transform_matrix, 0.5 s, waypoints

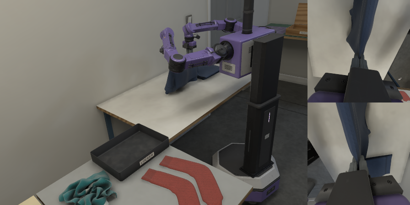R 433 157 243, 0 0 -100, 98 20 0, 9. L 391 369 260, 2 -8 -100, -98 -20 0, 5. Base. Camera -1062 1425 900, 76 -46 -46, -56 -82 -10
right matrix: -0.200 0.980 0.001 0.433 0.980 0.200 0.000 0.157 0.000 0.001 -1.000 0.243; gripper: 0.009
left matrix: 0.198 -0.980 0.016 0.391 -0.977 -0.199 -0.079 0.369 0.081 0.000 -0.997 0.260; gripper: 0.005
base: 0.000 0.000 0.000

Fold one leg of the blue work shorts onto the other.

right matrix: -0.200 0.980 -0.001 0.433 0.980 0.200 -0.001 0.157 -0.001 -0.001 -1.000 0.285; gripper: 0.005
left matrix: 0.201 -0.979 0.020 0.391 -0.976 -0.202 -0.084 0.369 0.086 -0.003 -0.996 0.302
